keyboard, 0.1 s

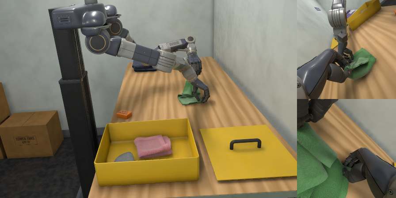R 247 624 1469, -12 99 0, 99 12 2, 6, tips 16 42 120, 21 62 124, 4 65 124, -13 64 122, -28 66 110. L 229 521 1609, 0 97 -24, -2 24 97, 1, tips 18 -42 122, 21 -59 125, 4 -57 125, -12 -53 122, -27 -54 109. Base. Camera 639, -3 38 93, 100 8 0

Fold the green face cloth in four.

R> a1 w1 j1 x6 thumb 0 0 -1 index 0 -1 0 ring 0 -1 0 L> x1
